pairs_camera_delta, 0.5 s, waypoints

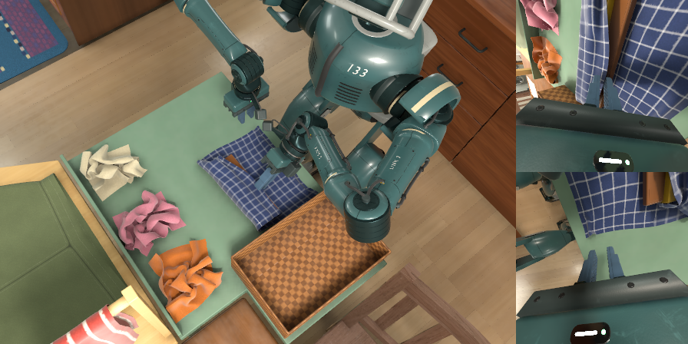R -33 -151 1341, -4 42 91, -80 53 -28, 19. L 10 31 1281, -56 66 50, 57 -13 81, 9. Base. Camera 1212, 4 -42 -91

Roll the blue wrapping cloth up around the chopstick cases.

R: position x=+0 y=+1 z=+0 rotation rx=-0.4 ry=-0.4 rz=+0.1 | L: position x=+0 y=-1 z=-2 grip=+4 | base forward=+0 left=+0 turn_left=+0.0
